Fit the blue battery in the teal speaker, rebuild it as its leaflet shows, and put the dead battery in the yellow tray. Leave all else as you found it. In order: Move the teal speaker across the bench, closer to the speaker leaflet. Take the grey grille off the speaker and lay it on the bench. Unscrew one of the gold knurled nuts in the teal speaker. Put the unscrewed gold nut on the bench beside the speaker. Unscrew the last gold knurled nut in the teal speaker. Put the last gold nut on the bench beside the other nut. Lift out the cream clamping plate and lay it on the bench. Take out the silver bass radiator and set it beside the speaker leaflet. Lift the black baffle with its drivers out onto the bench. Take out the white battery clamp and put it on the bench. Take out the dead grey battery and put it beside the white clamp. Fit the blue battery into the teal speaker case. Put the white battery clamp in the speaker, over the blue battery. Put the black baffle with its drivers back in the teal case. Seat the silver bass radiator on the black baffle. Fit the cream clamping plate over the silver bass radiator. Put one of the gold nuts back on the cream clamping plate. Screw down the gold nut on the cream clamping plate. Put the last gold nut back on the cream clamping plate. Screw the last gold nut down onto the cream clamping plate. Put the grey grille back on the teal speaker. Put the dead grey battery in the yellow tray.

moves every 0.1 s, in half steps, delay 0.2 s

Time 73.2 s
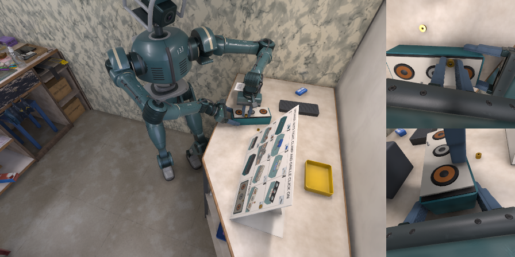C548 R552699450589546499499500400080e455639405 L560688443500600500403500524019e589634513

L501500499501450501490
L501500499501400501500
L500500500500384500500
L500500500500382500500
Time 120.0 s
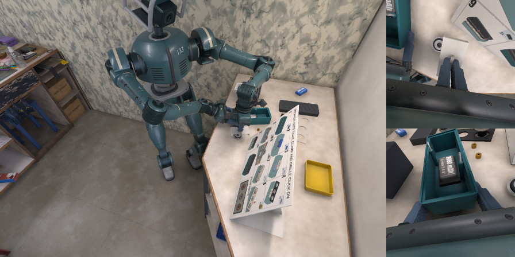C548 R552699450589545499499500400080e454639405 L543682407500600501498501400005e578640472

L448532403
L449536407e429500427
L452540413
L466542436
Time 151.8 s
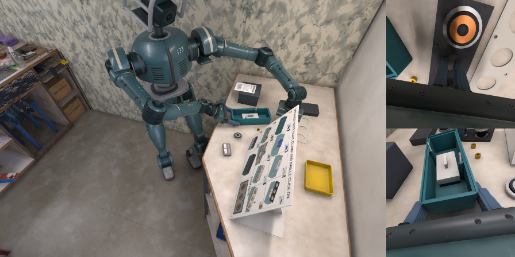C548 R552699450589545499499500400080e454639405 L608703433499600500585501448016e587642505

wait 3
L501494499
L501484499
L500470500e504484501
L499458501
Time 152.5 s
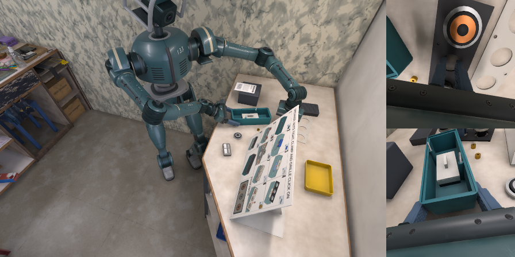C548 R552699450589545499499500400080e454639405 L608701433499600500585501448017e588641505

L496436499
L487416498500504500500
L466408508500528500500
L443414519500554500500
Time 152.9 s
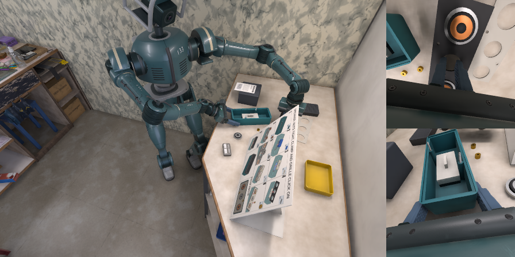C548 R552699450589545499499500400080e454639405 L607688433500600500585500447017e589637506

L420444532500570500500
L402476545500578500500
L393498550500582500500
L393508548500580500500
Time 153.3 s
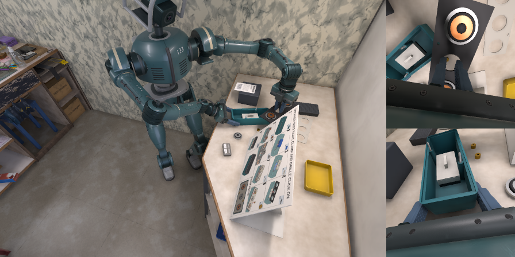C548 R552699450589545499499500400080e454639405 L590675439500600500550500414017e589632514

L402516542501568501500
L416524537501550501500
L450534520501528501500
L483538508
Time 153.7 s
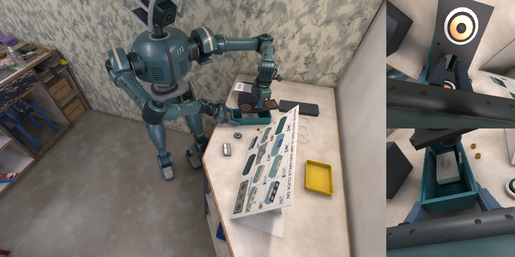C548 R552699450589545499499500400080e454639405 L569678448501600499502499400017e589631521

L497534500
L500522500
L499510499
L500504500
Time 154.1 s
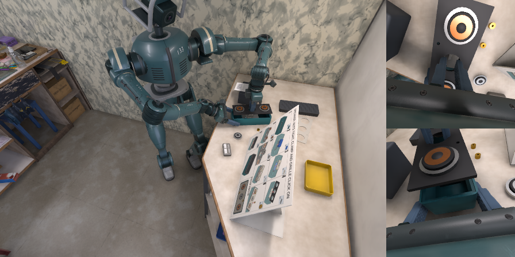C548 R552699450589545499499500400080e454639405 L567685449500600500498500400017e588633522

hold
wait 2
L500502500
L500504500
L500506500
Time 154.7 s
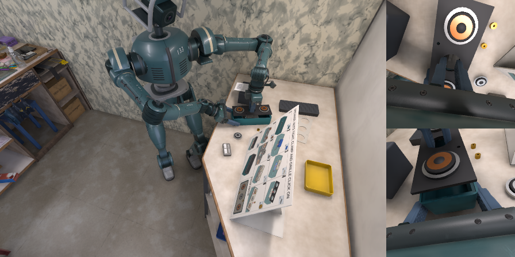C548 R552699450589545499499500400080e454639405 L567686449500600500498500400017e588633522

L500510500
L500510500
L500510500
L500510500
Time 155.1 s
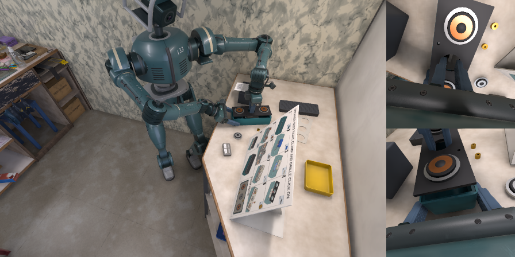C548 R552699450589545499499500400080e454639405 L567688450500600500498500400017e588633522

L500508500
hold
hold
hold
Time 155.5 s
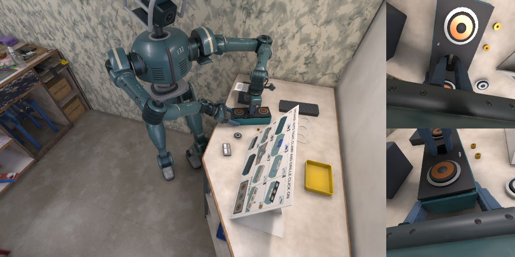C548 R552699450589545499499500400080e454639405 L567690450500600500498500400017e588634522

hold
hold
L501498499
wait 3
L499498501506500503500e503492494
L497498503510502504500e502498482
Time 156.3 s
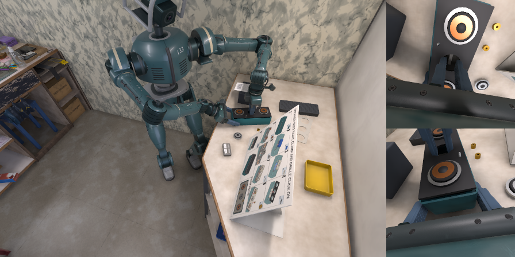C548 R552699450589545499499500400080e454639405 L567689449500600500498500400017e588634522

L499502501507502504500
L499510501
L499508501
hold
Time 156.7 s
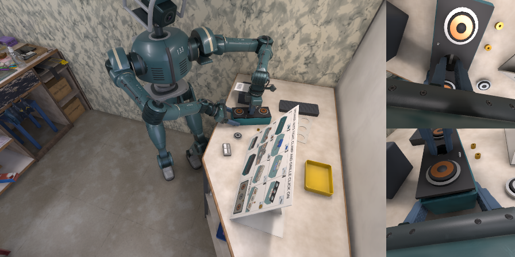C548 R552699450589545499499500400080e454639405 L567690450497600505498505400017e588634520

L503500497
L506500494500500500500
L504502496497500497500
L503504497494500497500
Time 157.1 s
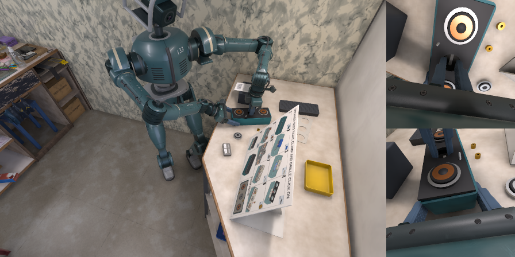C548 R552699450589545499499500400080e454639405 L567691449497600505498505400017e588634520

L503504497493500498500
L503504497493500498500
L501504499
L500502500499500499500
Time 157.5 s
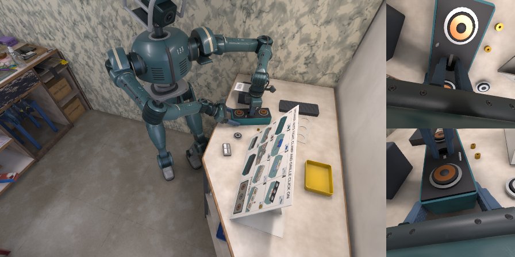C548 R552699450589545498498500400080e454639405 L567691449499600501498501400017e588633521

hold
L500502500
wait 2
L500500500499500499491
hold
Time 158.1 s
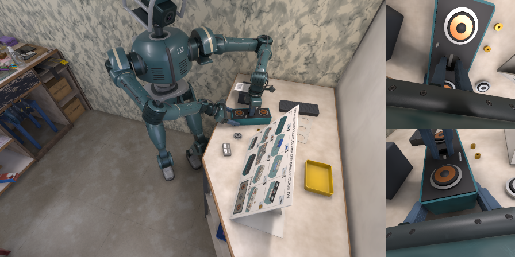C548 R552699450589545498498500400080e454639405 L567691449499600500498500400017e588633522

L500498500
L500496500
L501488499
L500478500
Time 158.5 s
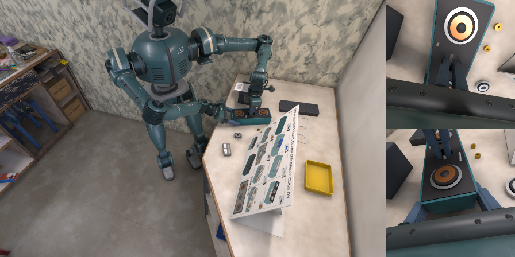C548 R552699449589545499498500400080e454639405 L567691449500600500498500400007e588633522

L501464501
L499452499500504500540
L490436487500522500540
L481426471500542500540
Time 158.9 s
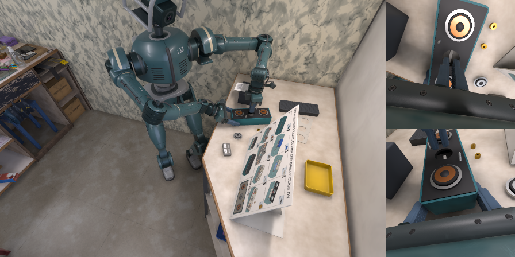C548 R552699449589545499499500400080e454639405 L567684449500600500497500400012e588632522

L463446444501556501538
L443476421501562501500
L437512411500564500500
L439542417499564499500
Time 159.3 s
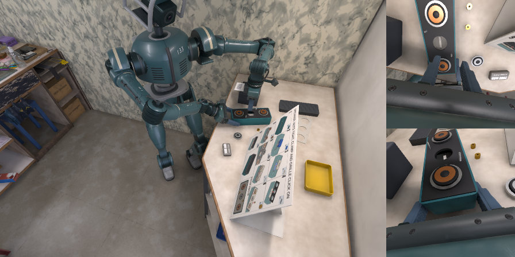C548 R552699449589545499499500400080e454639405 L557672435499600500454500411053e589634505

L450570431500562500500e479530426
L463586447499560501500
L478582468497550500500
L490568487497536500500
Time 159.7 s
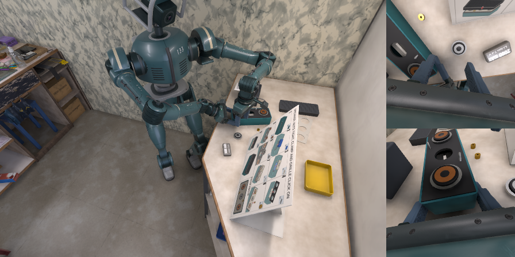C548 R552699449589545499499500400080e454639405 L547687422500600501419500442059e584641488

L499538496499518501500
L500512500500506500500
L500502500
hold
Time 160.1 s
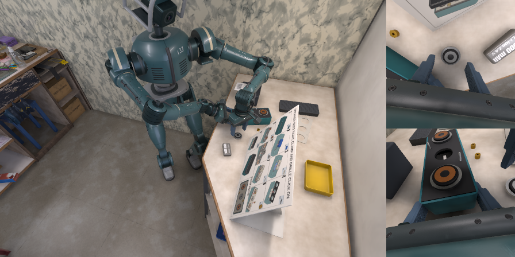C548 R552699449589545499499500400080e454639405 L547694421500600500412500452059e583645487

L500502500
L500514500
L500528500
L500532500
L500526500500500500492
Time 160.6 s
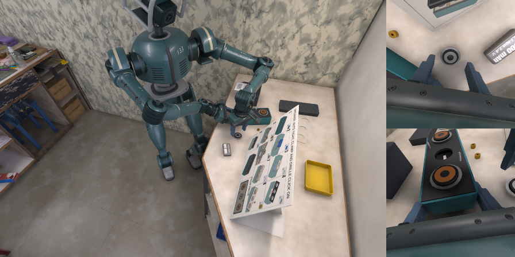C548 R552699449589545499499500400080e454639405 L547696420500600500412500452059e583646487

L500516500
hold
L500502500
L500500500500500500488
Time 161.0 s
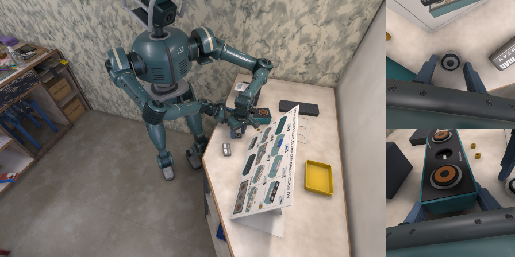C548 R552699449589545499499500400080e454639405 L547701421500600500412500452051e582647487

L500502500
hold
hold
L500502500500500500496
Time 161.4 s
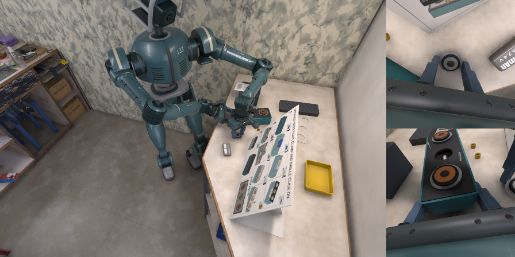C548 R552699449589545499499500400080e454639405 L547701421500600500412500452043e582647487

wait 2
L500492500
L501478501500496500500
L506448506500478500500
L511420514500460500500
L521406527500448500500
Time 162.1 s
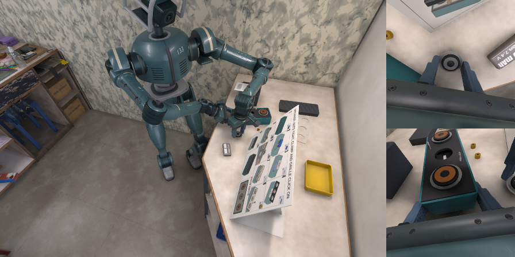C548 R552699449589545499499500400080e454639405 L547696421500600500416500446043e583645487

L532404544500444500500
L546416562500442500500
L554436573503440500500
L559470585503440500500
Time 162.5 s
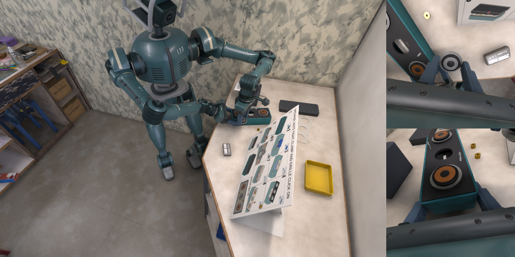C548 R552699449589546499499500400080e454639405 L555674432500600499450499414043e587637497

L561502586501442501500
L547542566501446501500
L529566539501452501500
L512562516501472499500
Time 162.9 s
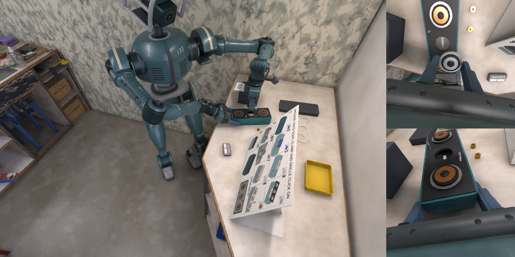C548 R552699449589545499499500400080e454639405 L566675447499600499486499401043e589632518

L504542504
L500526500
L500516500
L500508500
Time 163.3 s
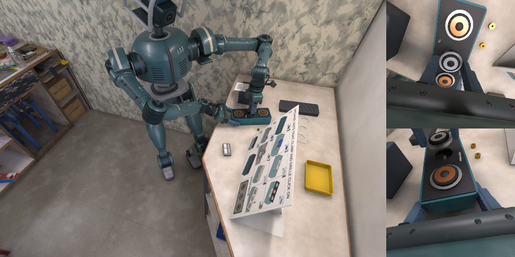C548 R552699449589546499499500400080e454639405 L567686449500600500498500400043e588633522

hold
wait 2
L500502500
L500504500
L500508500
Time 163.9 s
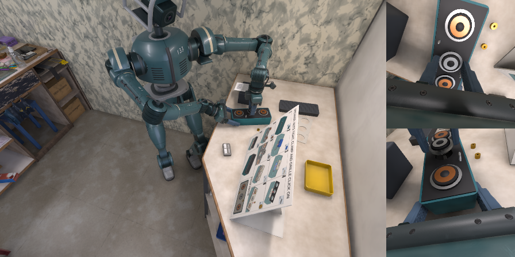C548 R552699449589546499499500400080e454639405 L567687449500600500498500400043e588633522

L500510500
L500512500
L500512500
L500510500
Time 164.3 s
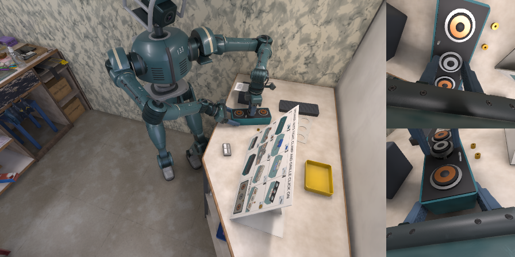C548 R552699449589546499499500400080e454639405 L567689449500600500498500400043e588634522

L500506500
R500500500500500500500 L500500500
hold
hold
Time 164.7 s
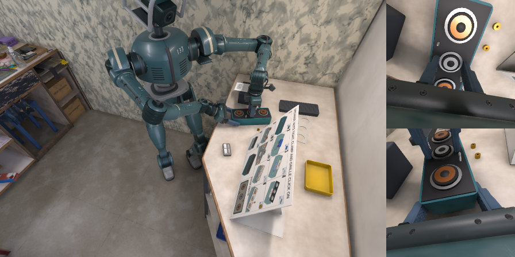C548 R552699449589546499499500400080e454639405 L567690449500600500498500400043e588634522

hold
hold
hold
L500500500500500500512
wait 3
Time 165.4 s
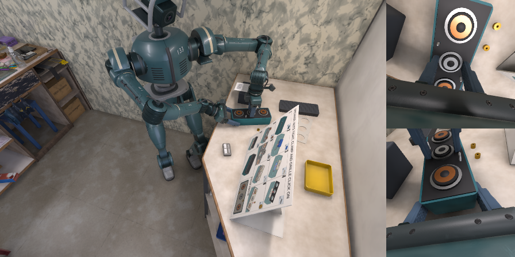C548 R552699449589546499499500400080e454639405 L567690449500600500498500400053e588634522

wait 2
L501496499
L500490500
L500480500
L500470500
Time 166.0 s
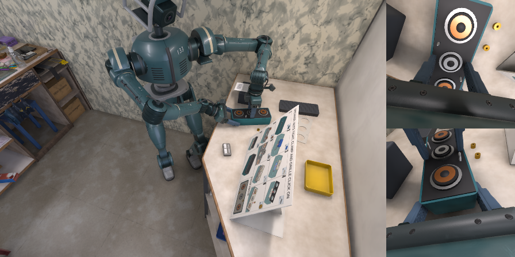C548 R552699449589546499499500400080e454639405 L567689449500600500498500400055e588634522

L504460499500496500533
L523444492500482500500
L547434485500470500500
L575448475500462500500
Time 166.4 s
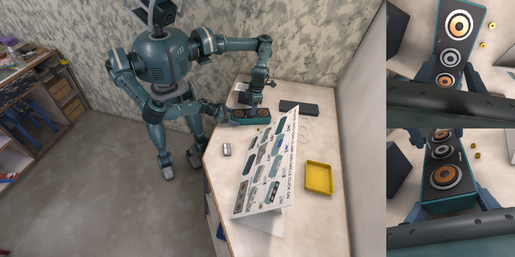C548 R552699449589546499499500400080e454639405 L568682449500600500501500400055e588632521

L600468468501458501500
L610488464501456501500
L614504462500456500500
L614516462499456499500
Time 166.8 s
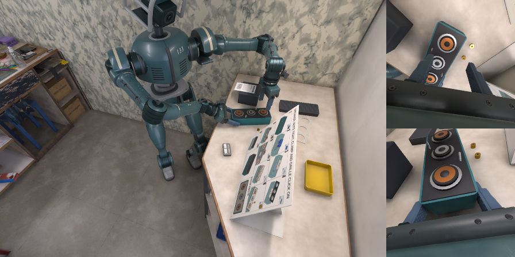C548 R552699450589546499499500400080e454639405 L586672443499600500530500405073e589632516

L611526462499458499500
L607538464500458497500
L604552467500456497500
L593568469500456497500
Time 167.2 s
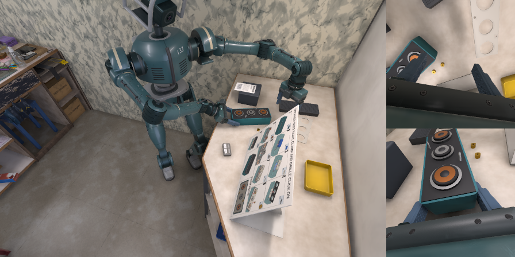C548 R552699450589546499499500400080e454639405 L613677434498600500563501422088e589635504

L575578475500458497500
L548574484500466497500
L526560492500476497500
L511536497
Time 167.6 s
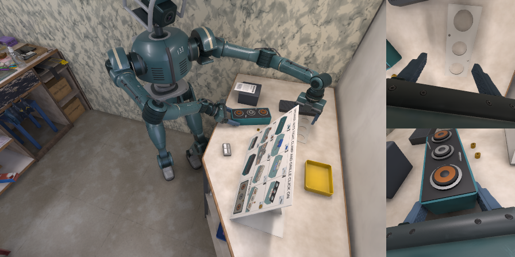C548 R552699450589546499499500400080e454639405 L628690429498600500582502443088e585639490

hold
hold
L500502500
L501514499499498499500
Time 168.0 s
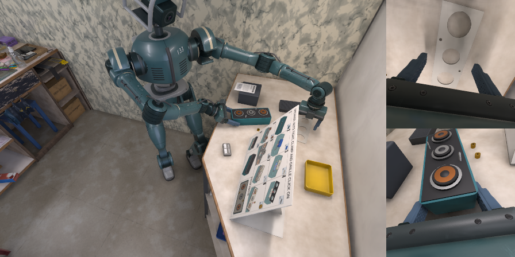C548 R552699450589546499499500400080e454639405 L630696429499600500586501449088e585640489

L501526499500498497500e499502504
L501530499
L500526500500500500489
L499518499
